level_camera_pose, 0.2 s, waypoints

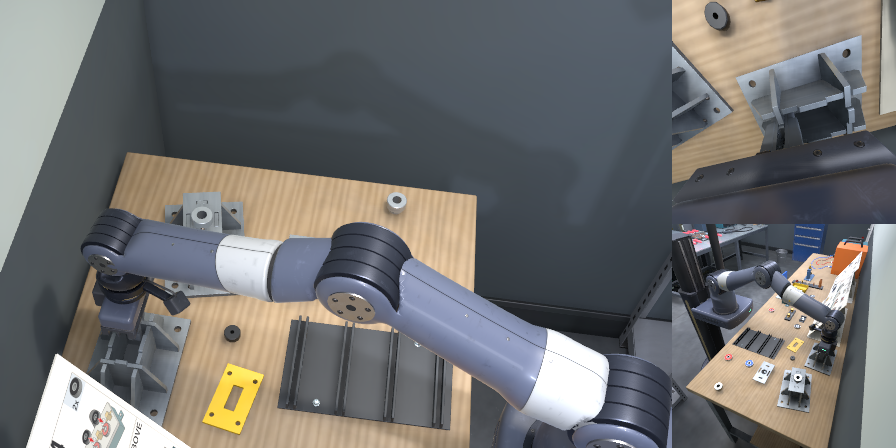R -225 1217 668, 0 100 -1, -15 -1 -99, 6. Base. Camera 2092, 5 81 58, 100 -6 0
R444804417500600499485499401006 B500500500

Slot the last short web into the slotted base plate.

R444805417501600499485499401000
